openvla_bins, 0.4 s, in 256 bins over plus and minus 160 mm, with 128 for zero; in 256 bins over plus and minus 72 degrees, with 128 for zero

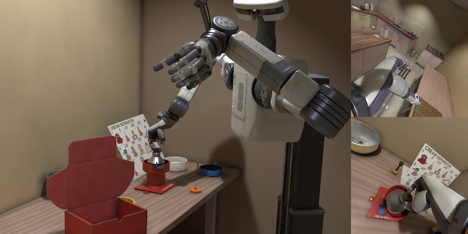R -86 138 2250, -4 98 18, -80 -13 59, 14, tips 14 25 124, 15 65 125, 7 43 69, -10 40 61, -21 40 56. L -21 -104 1115, -85 48 -20, -33 -19 92, 96, tips 15 12 123, 21 -106 124, 4 -106 125, -13 -107 122, -28 -104 102. Base. Camera 723, 3 -98 -18

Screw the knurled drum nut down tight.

129 128 128 126 211 143 1 128 128 128 128 128 128 128 128 125 128 128 126 128 129 126 128 128 128 128 128 128 255 128 128 128 128 128 128 128 128 128 128 128 128 128 128 128 128 128 128
